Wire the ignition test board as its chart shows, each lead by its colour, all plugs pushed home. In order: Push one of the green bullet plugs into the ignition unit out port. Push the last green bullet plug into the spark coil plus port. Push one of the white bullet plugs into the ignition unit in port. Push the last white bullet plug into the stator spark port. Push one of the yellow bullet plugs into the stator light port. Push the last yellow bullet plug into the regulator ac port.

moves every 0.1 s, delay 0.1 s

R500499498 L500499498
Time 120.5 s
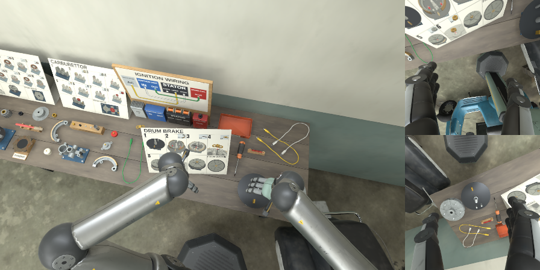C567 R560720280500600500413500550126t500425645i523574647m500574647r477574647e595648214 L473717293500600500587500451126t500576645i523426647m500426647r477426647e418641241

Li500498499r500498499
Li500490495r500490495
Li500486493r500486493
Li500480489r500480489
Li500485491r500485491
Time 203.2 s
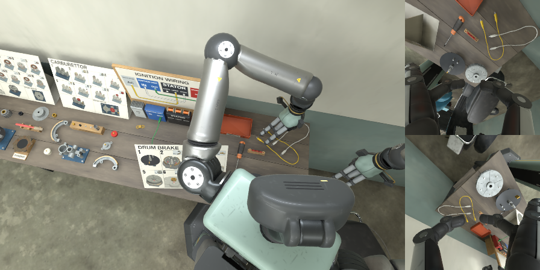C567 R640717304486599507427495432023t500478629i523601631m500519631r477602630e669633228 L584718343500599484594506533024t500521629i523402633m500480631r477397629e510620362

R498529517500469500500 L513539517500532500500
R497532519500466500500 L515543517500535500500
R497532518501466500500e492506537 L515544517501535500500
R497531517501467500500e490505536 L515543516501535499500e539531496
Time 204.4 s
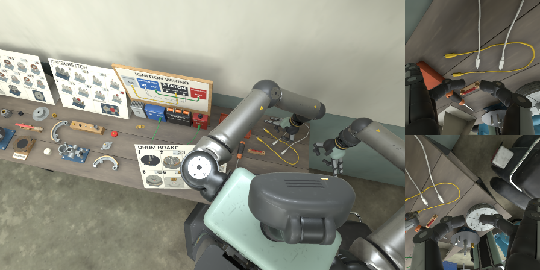C567 R638758327490599487560495420023t500478629i523601631m500519631r477602630e656646271 L602779364483598498554508416024t500521629i523402633m500480631r477397629e550664356

R498512506500486499500e492513513 L499525503501501499500
R498505503500493500500e494508509 L498511501
L498503500
hold
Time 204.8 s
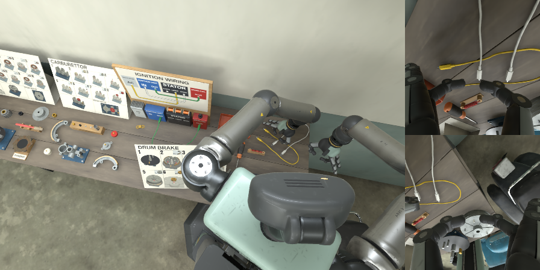C567 R638763330493599485573495432023t500478629i523601631m500519631r477602630e653652277 L602789365483599499552508415024t500521629i523402633m500480631r477397629e552675353

hold
hold
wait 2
R500499499 L499499498
hold
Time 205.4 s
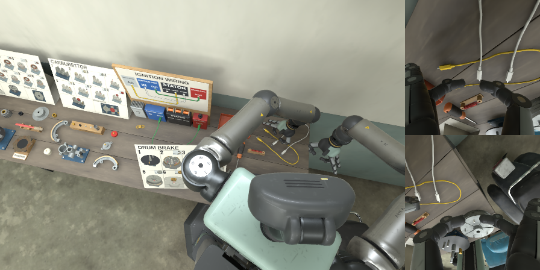C567 R638763330493599485573495432023t500478629i523601631m500519631r477602630e653652277 L602789365483599499552508415024t500521629i523402633m500480631r477397629e552675353

hold
hold
R499499499 L500504498
L501510496500501500500
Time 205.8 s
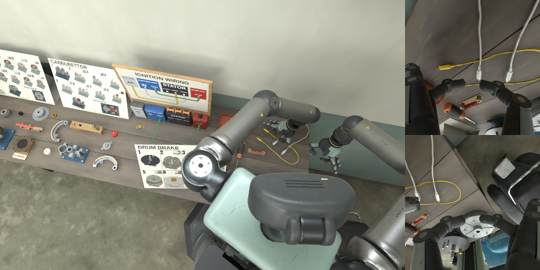C567 R638763330493599485573495432023t500478629i523601631m500519631r477602630e653652277 L602789365483599499552508415024t500521629i523402633m500480631r477397629e552675353

L501516495500502500500
L502519495501502500500
L501519495501502500500
L501517496
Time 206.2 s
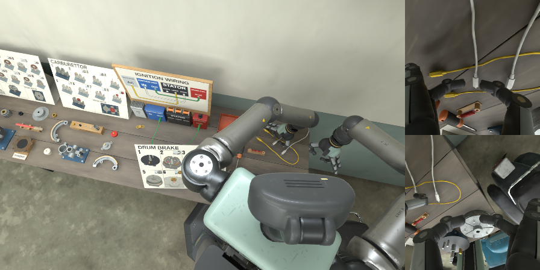C567 R638763330493599485573495432023t500478629i523601631m500519631r477602630e653652277 L604797363483599499550508414024t500521629i523402633m500480631r477397629e555680350

L500514498500501500500e504520488
L499510498e502518490
L498505499
L497503500
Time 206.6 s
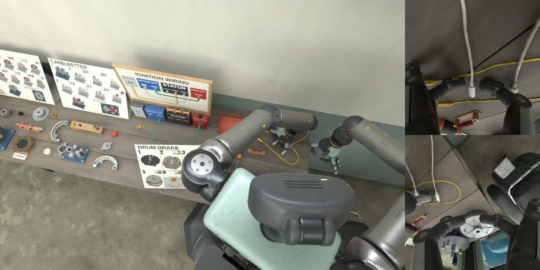C567 R638763330493599486573495432023t500478629i523601631m500519631r477602630e653652277 L604801362483599499549508413022t500520627i523402633m500480631r477397629e557687346

hold
Lt500502502
Lt500502503m500501500
hold
hold
